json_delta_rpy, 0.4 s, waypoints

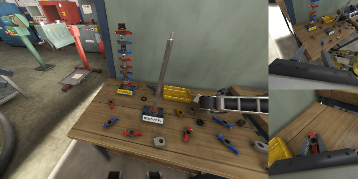R 475 -437 18, 50 -58 -64, -76 -65 0, 28. L 337 372 304, 44 -63 -64, -82 -57 0, 56. Base. Head 0 42. Camera 124 0 448, 75 0 -66, 0 -100 0

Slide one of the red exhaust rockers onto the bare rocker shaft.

{"right": {"position": {"x": -2.1, "y": 6.9, "z": 60.1}, "rotation": {"roll": 0.1, "pitch": 0.1, "yaw": 4.8}, "grip": 0.01}, "head": {"pan": 0.0, "tilt": -0.1}}
